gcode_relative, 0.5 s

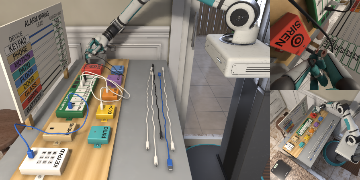R 781 -201 946, 65 54 -53, 71 -17 68, 16, tips 0 32 89, 4 -4 144, -4 -9 126, -7 1 144, 18 4 104. Base. Camera 459 944 1377, 4 -87 -49, -100 -4 -1

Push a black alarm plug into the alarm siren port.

G91 G1 X6.5 Y4.5 Z-12.6 A-1.4 B0.5 C-0.4 S22.3
